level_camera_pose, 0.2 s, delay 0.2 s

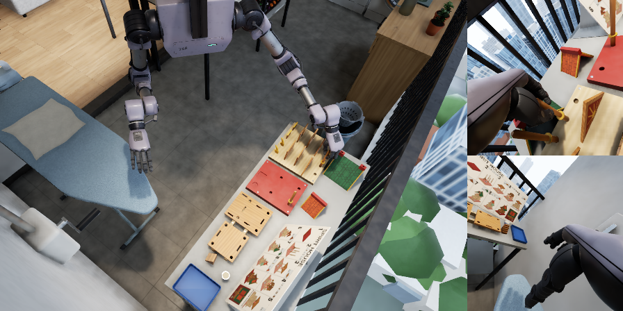R -299 1122 643, 0 91 -41, 32 -39 -86, 96, tips 15 -12 123, 26 105 124, 5 106 125, -16 106 122, -40 102 103. L 542 1267 797, 0 100 -1, -41 0 91, 10, tips 17 -36 124, 22 -61 126, 5 -61 125, -11 -40 66, -27 -38 60. Base. Camera 1381, 5 85 52, 100 -6 0
R425780411500591459532461414096t500500500i500500500m500500500r500500500l500500500 L636817449500600499459500591010t500500500i500500500m500500500r500500500l500500500 B500500500

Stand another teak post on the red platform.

L636816449500600499459500591000t501492498i500503499m500504499
